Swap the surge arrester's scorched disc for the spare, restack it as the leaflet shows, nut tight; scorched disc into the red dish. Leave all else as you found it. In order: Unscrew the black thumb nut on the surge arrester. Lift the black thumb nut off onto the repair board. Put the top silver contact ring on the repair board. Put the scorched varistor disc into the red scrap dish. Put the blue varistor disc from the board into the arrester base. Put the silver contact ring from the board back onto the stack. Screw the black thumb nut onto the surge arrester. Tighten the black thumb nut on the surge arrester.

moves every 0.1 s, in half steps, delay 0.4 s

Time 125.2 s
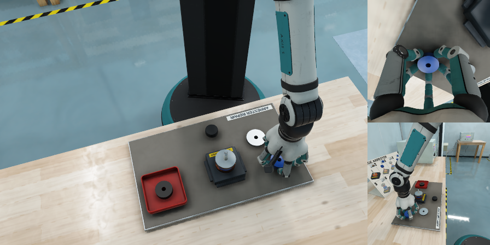C558 R555700345500600500502500600045t500467647i530490647m517523647r483524646l469490647e538559407

R472412501500506500500
R454418499500510500500i479506490
R432434499502514500500
R415448497502516500500
R405468496500518500500
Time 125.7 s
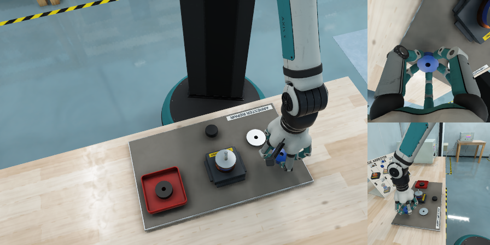C558 R554688345500600500503500600040t500469646i528491646m515521646r485522645l471491646e536550412

R403482494500520500500
R407494496500520500500
R417500497500518502500
R442510500500512502500m488483489
R468514501500506500500
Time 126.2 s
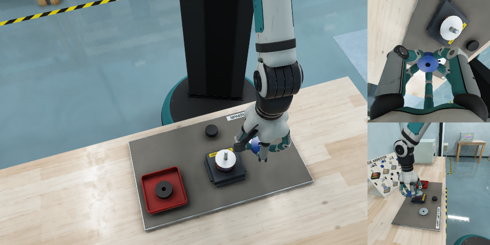C558 R536673344500600500516500599040t500469646i528491646m515521646r485522645l471491646e526540418

R488510501
hold
hold
hold
R496500504
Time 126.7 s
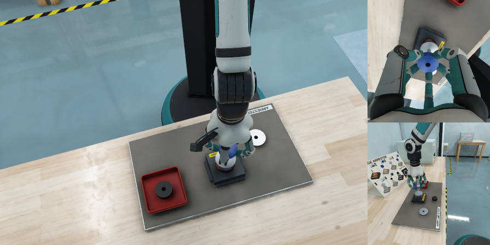C558 R518674343500600500529500596040t500469646i528491646m515521646r485522645l471491646e518541417

R495506507
R496512504
R498516502
R498522502
R498524502
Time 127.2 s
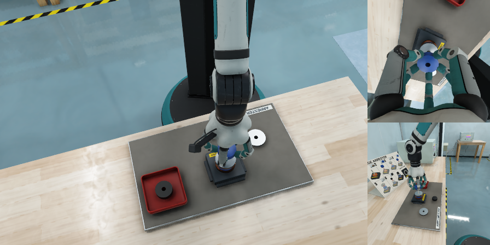C558 R517675343500600500529500596040t500469646i528491646m515521646r485522645l471491646e517541417

R498526502
R498526502
R498522502
R498516502
R498508502i479505490m488484490r511482490
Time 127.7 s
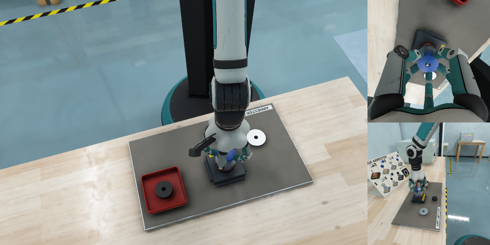C558 R517681343500600500529500596040t500469646i528491646m515521646r485522645l471491646e517544414

hold
hold
Rt500508497i489503496m494491496r506491496l512504495
R498500502500498500500t500501500i500501500m500499500r501500500l501500500
Rt500499500i501500500m500501500r500501500l499500500
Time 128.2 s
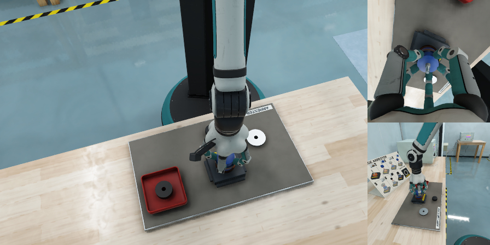C558 R517686343500600500529500596040t500469646i528491646m516521646r485522645l471491646e517548412

R498498502
Rt500499499i500499499m500500499r500500499
R498496502t500499500i500499500r499500500l499500500
R498484502t500495500i504498500m503504500r497504500l495498500
R498466502t500490500i509497500m508511499r492509500l491497499
R498448502t500488500i512496500m509512500r491511500l489496499
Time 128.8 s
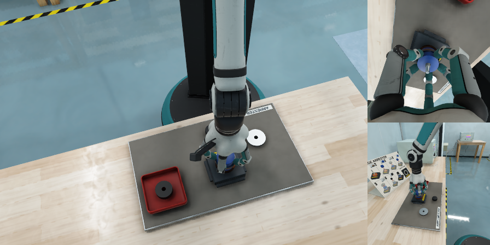C558 R517686343500600500528500596044t500468646i530491646m516523647r484524646l470490647e517548412

R503440506i510497500m508510500r493510500l491497500
R516448516500496500500r496506501
R534462533500492500500t500499500
R558482552500488500500
R575500566500484500500
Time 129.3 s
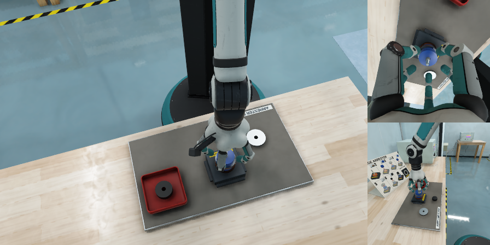C558 R517678343500600500528500596066t500457646i538487646m524533646r476532646l461487646e517544414

R580520572500482500500
R573538567502482500500
R554562551502486500500
R532576533500492498500
R514566517500496498500
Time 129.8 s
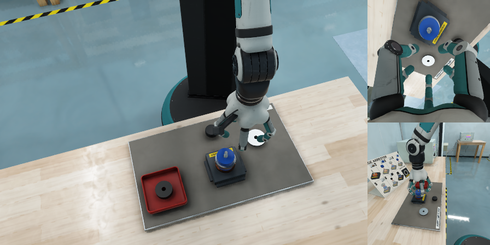C558 R531673355500600499518501598074t500454646i542486646m527536646r474537647l457486647e523535423

R503544506
R498522502
hold
hold
hold
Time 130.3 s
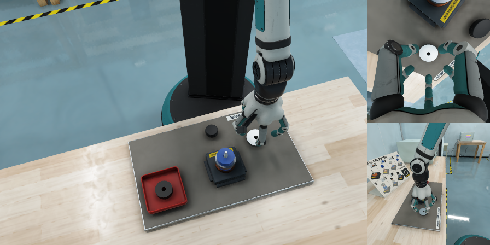C558 R542690365500600500509500600074t500454646i543486646m527536646r474537647l457486647e531540419

hold
hold
R500498500
hold
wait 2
R498508502t500503500i498501500m498498500r502497500l503501500
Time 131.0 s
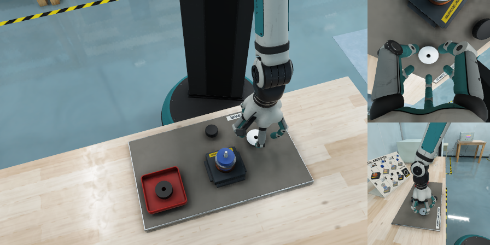C558 R542691364500600500509500600074t500454646i543486646m527536646r474537647l457486647e531542417

R498522502t500504500i496501500m497497500r503496500l505502500
R498534502t500504500r503496500
R498540502t500504500i496501500m497497500r503496500l505502500
R498532504t500504500i496501500m498497500r503496500l505501500
R498520502t500504500m498497500r503495500l505501500
R498508502t500504500i496501500m498497500r503495500l505501500
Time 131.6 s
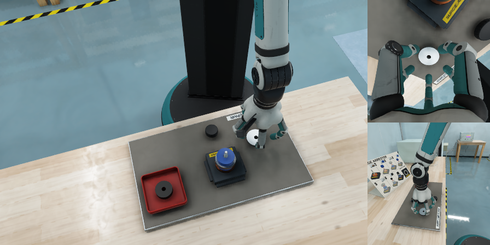C558 R542694364500600500509500600070t500457646i541487646m525535646r475535647l459487647e531544416

Rt500504500i496501500m498497500r503496500l505502500
Rt500504500i496501500m498497500r503495500l505502500
Rt500499501i496502501m498497501l505502500
Ri501500501m498497501r503495500l501500500
Rt500498500i501500500m501500500r504495499l500500499
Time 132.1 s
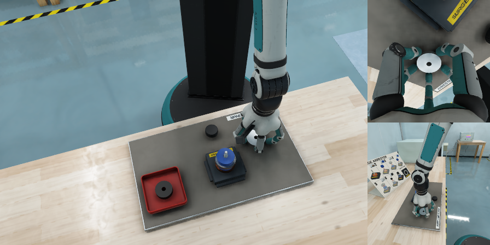C558 R542701364500600500509500600059t500462646i536488646m522531646r479530647l465488647e532549412

Rr504494499l500500499
Rt500505499i494502498m496494498r504495498l507502498
R498498500t500512497i485505495m490487495r509488494l515505495
R498492500t500517494i477508490m485480490r514481489l523507490
R498476502t500516493i476508489m485480489r514481488l524508488
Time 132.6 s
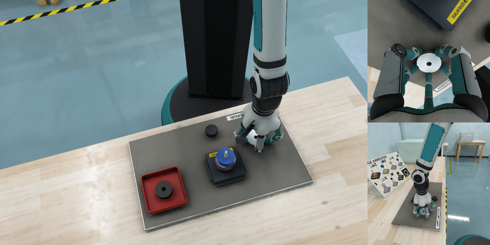C558 R542701365500600500509499600054t500463647i534489647m520529647r480527647l468490647e532549412

R498456504r514481489
R494428499
R487406493500502500500r514482490
R474402479500508500500l523508489
R458412464500512500500
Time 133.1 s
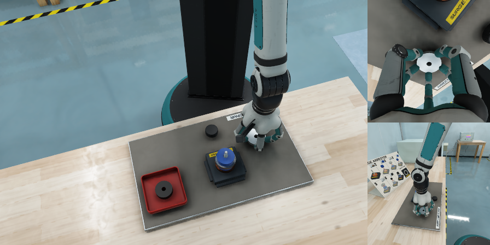C558 R542698364500600500509500600049t500466646i532490646m520527646r481525646l471490646e532547413

R438436448500516500500
R425460438500518500500
R421482434500518500500
R427498439500516500500
R449512457500510500500
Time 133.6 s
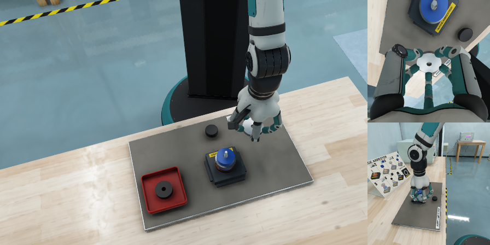C558 R535675358500600499515501599049t500467646i532490646m520527646r481525646l471491646e527535423

R472518479500506502500
R489512493i477506490r515483490
hold
R498498502
hold
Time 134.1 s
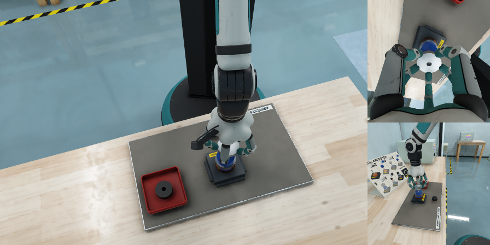C558 R518674343501600500528499596049t500467646i532490646m520527646r481525646l471491646e518540418

hold
R498502502
R498506500
R498512500
R498516502
R500520502
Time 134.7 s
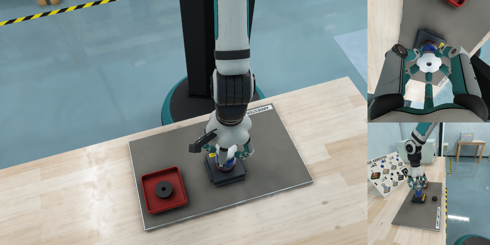C558 R517675343500600500529500596049t500467646i532490646m520527646r482525646l471491646e518542416

R500522502
R498522502
R498516502
R498508502
hold
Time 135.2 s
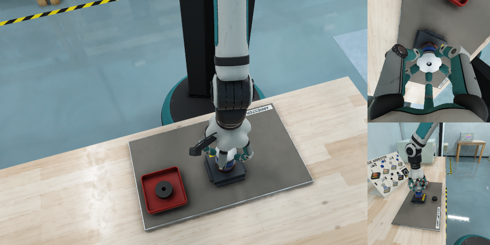C558 R517679342500600500529500596049t500467646i532490646m520527646r482525646l471491646e518544414

hold
Rt500508497i488504495m492490495r507491495l512504495
R498500502500498500500t500501500i499500500m500499500r500499500l501500500
Rt500499500i501500500m500501500r500501500l499500500
hold
Rt500499500m500500499r500501500
R498496502i501499500m501500500l499500500
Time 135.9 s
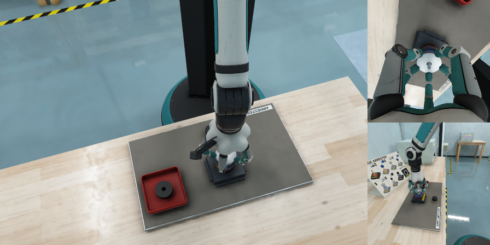C558 R518683342500600500529500596050t500466646i532489646m520527646r482525646l470491646e518546413

R498486502t500495500i504498500m503504500r497504500l495498500
R498476502t500494500i505498500r495506500l492497500
R498464502t500496500i503499500r496505500l494497500
R499456506t500499500
R492458523
R487466544500502498500m499500500
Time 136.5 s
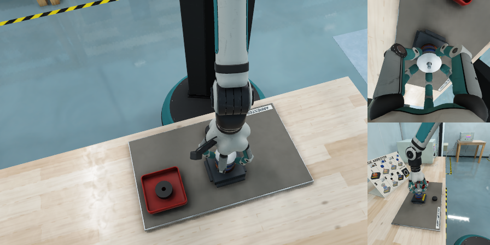C558 R517682342499600500528500596056t500463646i535488647m522529647r480528647l468490647e518546413

R477482571500506498500
R471498592500508500500
R470522598500508500500
R473544587500508500500
R480564562
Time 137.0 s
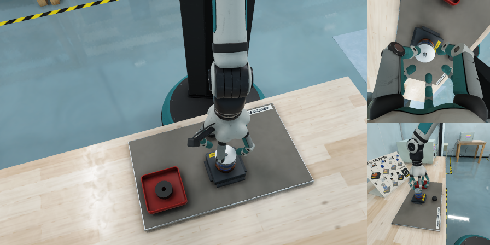C558 R516673347500600500529500596065t500460646i538487647m524532647r476533647l462487647e517538420

R488574537502504500500
R494564519
R497544508
R498520504
R498504502
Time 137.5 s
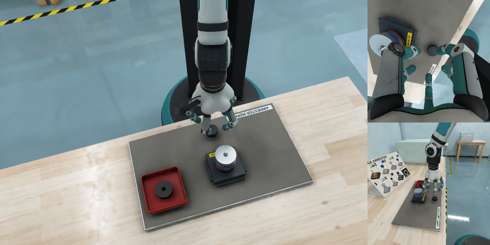C558 R510681369500600499535500594064t500460646i538487647m523532647r476533647l462487647e514533425

hold
hold
R500508502t500501500i498501500m499498500r501498500l502501500
R500518504t500505500i495502500m497496500r503496500l505502500
R500526504m497496500r503496500
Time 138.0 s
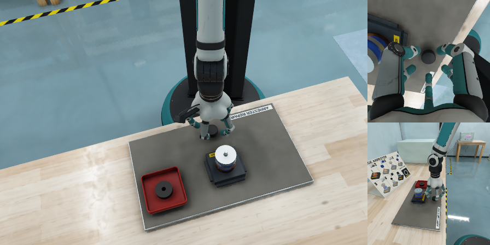C558 R509691371500600500536500593064t500460646i538487647m523532647r476533647l462487647e513539419

R500528502t500505500i495502500m497496500r503496500l505502500
R498522502t500505500i495502500m497496500r503496500l505502500
R498514500t500505500i495501500m497496500r503496500l505502500
R498506500t500505500i495501500m497496500r503496500l505501500
Rt500505500i495501500m497496500r503496500l505501500
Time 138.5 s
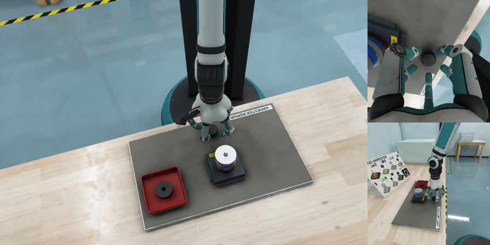C558 R509695371500600500536500593057t500463646i535489647m521529647r478530647l465489647e513541417

Rt500505500i495502500m497496500r503496500l505501500
Rt500505500i495502500m497496500r503496500l505502500
Rt500505500i495502500m497495500r503496500l505502500
Rt500505500i495502500m497495500r503496500l505502500
Rt500499500i500500499m500499500r503495500l501500500
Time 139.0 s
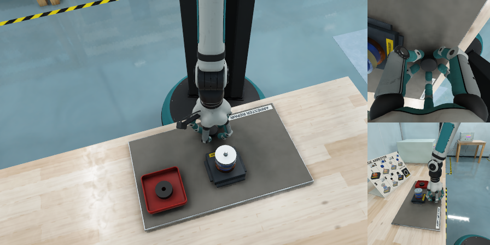C558 R509699371500600500536500593044t500471646i528491647m517524647r482525647l472491647e512544414

Rt500504498i493502497m496494497r504495497l506502497
Rt500511495i485505492m491487492r509488492l515505492
Rt500516493i479507489m487483489r512484489l520507489
Rt500512494i483506491m490486491r509487492l516505492
hold
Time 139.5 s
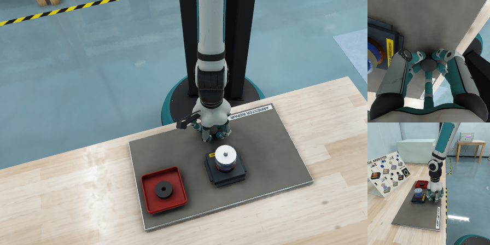C558 R509699371500600500536500593035t500474647i525492647m515521648r485520648l476492648e512544415

R498494502
R498490502
R498476502
R498462502
R500438498
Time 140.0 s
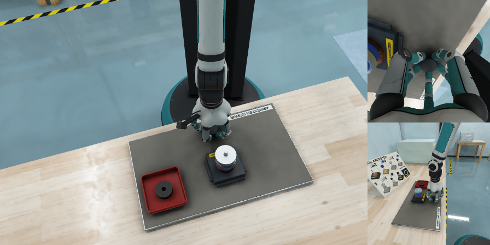C558 R509699371500600500536500593032t500476646i523493647m514520647r486519646l477493646e512544415

R501418494500498500500
R508412477500496500500t500512494i483505491m490485491r509487492l517504492
R511418457500496500500
R517438434500496500500t500514493i480506490m489483490r511485490l519505490
R523460417500494500500t500512494i483506491m490485491r509487492l517505491
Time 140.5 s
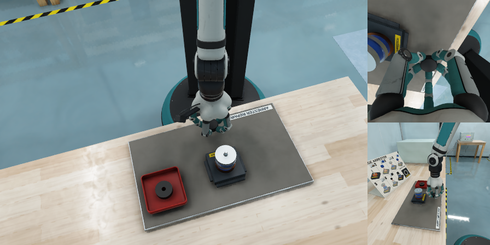C558 R510688370500600500536500593032t500476646i523493647m514520646r486519646l477493646e513538420

R525482415500494500500i484505492m491486492r509488493l515504492
R522494421500494500500
R516502444
R508504465
R503502486498498500500
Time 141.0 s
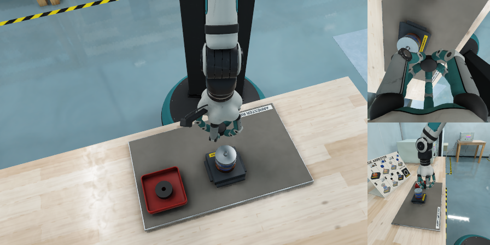C558 R514672354500600500532500595032t500476646i523492647m514519646r486519646l477492646e516534424

R500500498
hold
R498498502
hold
R498502500
